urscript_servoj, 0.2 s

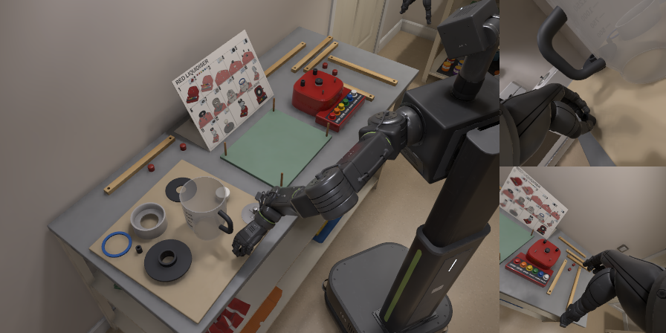R joints 146 51 -110 113 107 -71 41, 449 -153 1286, 0 0 -100, 94 35 0, 81, tips 13 -10 103, 18 89 104, 3 90 105, -11 90 102, -24 88 86. L joints 68 125 -122 120 21 -65 135, 89 635 883, -4 17 -98, 21 -96 -18, 12, tips 13 -28 104, 20 -53 105, 5 -52 105, -8 -34 53, -18 -33 48. Torso joints 763. Base. Camera -583 884 2051, 62 -26 -74, -40 -92 -1
servoj([2.5405, 0.8975, -1.9171, 1.9797, 1.8604, -1.2461, 0.7168]) # right
rq_move(0) # right
set_thumb([0.013, -0.010, 0.103]) # right
set_index([0.018, 0.089, 0.104]) # right
set_middle([0.003, 0.090, 0.105]) # right
set_ring([-0.011, 0.090, 0.102]) # right
set_little([-0.024, 0.088, 0.086]) # right
servoj([1.1891, 2.1795, -2.1298, 2.0908, 0.3612, -1.1390, 2.3560]) # left
rq_move(217) # left
set_thumb([0.013, -0.028, 0.104]) # left
set_index([0.020, -0.053, 0.105]) # left
set_middle([0.005, -0.052, 0.105]) # left
set_ring([-0.008, -0.034, 0.053]) # left
set_little([-0.018, -0.033, 0.048]) # left
set_torso([0.763])
set_base([0.000, 0.000, 0.0000])

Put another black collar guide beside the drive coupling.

servoj([2.5406, 0.8984, -1.9172, 1.9801, 1.8604, -1.2462, 0.7166]) # right
servoj([1.1236, 2.2905, -1.9666, 2.1757, 0.4555, -1.1496, 2.2384]) # left
rq_move(255) # left
set_thumb([0.013, -0.035, 0.102]) # left
set_index([0.020, -0.048, 0.104]) # left
set_middle([0.005, -0.049, 0.104]) # left
set_ring([-0.008, -0.034, 0.051]) # left
set_little([-0.018, -0.033, 0.047]) # left
set_base([0.000, 0.000, 0.0001])
